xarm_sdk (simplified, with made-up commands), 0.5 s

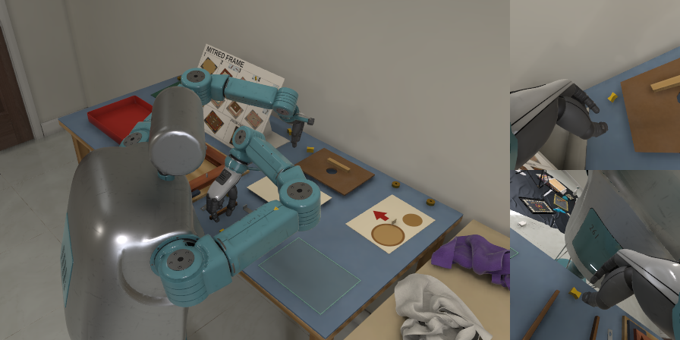R 307 72 75, 0 0 -100, -95 -30 0, 12, tips 15 27 124, 16 66 126, 6 44 75. L 663 351 74, -1 -1 -100, -66 -75 1, 12, tips 15 -27 124, 16 -66 126, 6 -43 74. Base. Camera 12 -929 973, 30 76 -58, 93 -36 0
right.set_servo_cartesian([307.1, 72.2, 75.0, 179.8, 0.1, -72.7])
right.set_gripper_position(110)
right.move_thumb(15.3, 27.3, 124.5)
right.move_index(15.6, 65.8, 125.7)
right.move_middle(6.2, 43.7, 74.5)
left.set_servo_cartesian([662.5, 351.0, 74.1, 179.3, 0.3, -41.6])
left.set_gripper_position(110)
left.move_thumb(15.2, -27.3, 124.5)
left.move_index(15.5, -66.2, 125.6)
left.move_middle(6.1, -43.1, 74.2)
base.move(0.0, 0.0, 0.0)

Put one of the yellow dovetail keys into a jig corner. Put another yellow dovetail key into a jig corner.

right.set_servo_cartesian([307.2, 72.2, 75.2, 179.8, 0.1, -72.7])
right.set_gripper_position(111)
right.move_thumb(15.4, 27.1, 124.8)
right.move_index(15.5, 66.2, 125.8)
right.move_middle(6.2, 43.6, 74.6)
left.set_servo_cartesian([730.9, 372.7, 68.3, 179.9, -0.1, -29.2])
left.move_thumb(15.1, -27.3, 124.5)
left.move_index(15.4, -66.5, 125.6)
left.move_middle(6.0, -43.2, 74.2)
base.move(-0.3, -0.1, 0.0)
